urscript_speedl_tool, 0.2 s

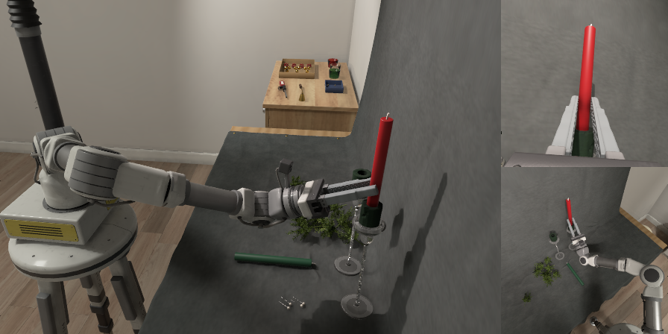R 226 402 627, 85 -42 -31, -34 0 -94, 20. Camera 729, 0 50 87, 100 1 0

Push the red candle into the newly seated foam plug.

speedl(in_tool([-0.005, 0.002, -0.001, 0.00, 0.00, 0.00]), a=5)
rq_move(255)
